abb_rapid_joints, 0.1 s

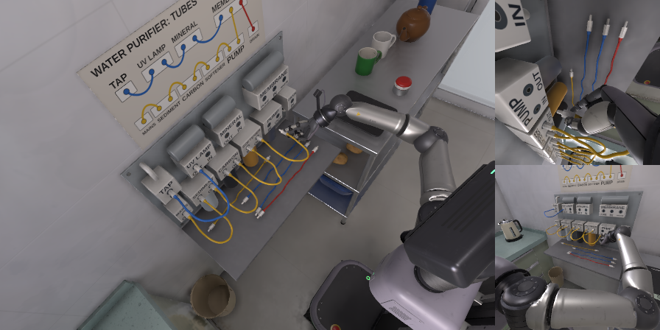R joints 76 69 117 93 115 57 -27, 589 -201 994, 68 74 2, -8 11 -99, 3, tips 13 28 104, 14 49 105, 6 38 53, -8 35 47. Torso joints 666. Base. Camera 211 270 1786, 43 -31 -85, -75 -65 -15
MoveAbsJ [75.6,68.8,117.3,92.7,115.2,57.5,-27.0], vmax, fine, tool0;
g_MoveTo 3.0;
Set_thumb [12.9,27.7,104.1];
Set_index [13.7,49.0,105.0];
Set_middle [5.7,37.5,53.1];
Set_ring [-8.2,35.3,47.5];
Set_torso [666.1];
Set_base [0.0,0.0,0.0];

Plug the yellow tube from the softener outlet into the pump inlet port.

MoveAbsJ [76.9,63.6,116.9,87.0,113.4,57.3,-30.4], vmax, fine, tool0;
g_MoveTo 0.3;
Set_thumb [13.9,40.3,99.4];
Set_index [15.5,36.6,100.2];
Set_middle [5.7,37.6,53.1];
Set_ring [-8.2,34.6,48.2];
